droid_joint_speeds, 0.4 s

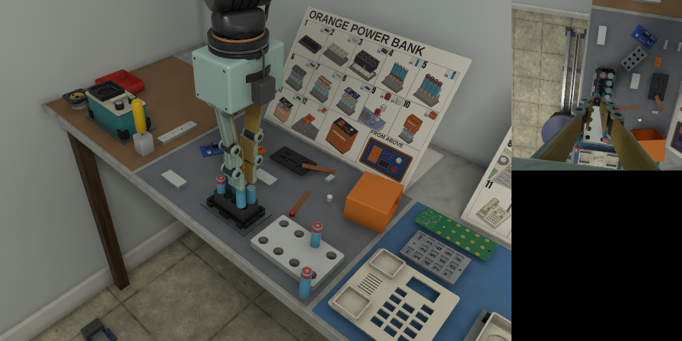R joints 25 36 107 -1 38 -24, 691 -316 133, -2 0 -100, 0 -100 0, 17. Torso joints 150. Camera 261 115 643, 52 -57 -64, -73 -69 1

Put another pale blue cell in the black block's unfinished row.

[-0.02, 0.10, -0.21, 0.00, 0.10, 0.02, 0.94, 0.000]
